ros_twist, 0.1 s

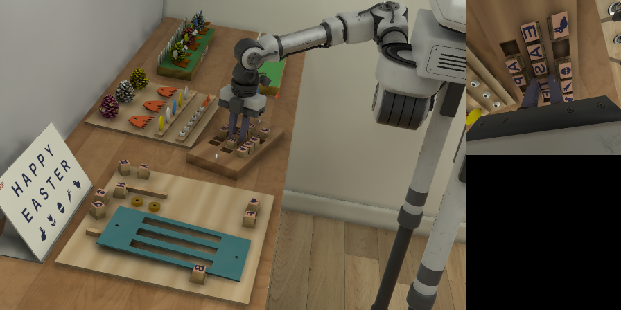R 587 -233 850, 0 0 -100, -95 32 0, 20. Base. Camera 466 1363 1661, 7 -88 -48, -98 -15 13

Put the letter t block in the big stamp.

twist: {linear: {x: 0.006, y: -0.002, z: -0.012}, angular: {x: 0.00, y: 0.00, z: 0.00}}
gripper: {position: 0.010}
cmd_vel: {linear: {x: 0.000, y: 0.000}, angular: {z: 0.00}}
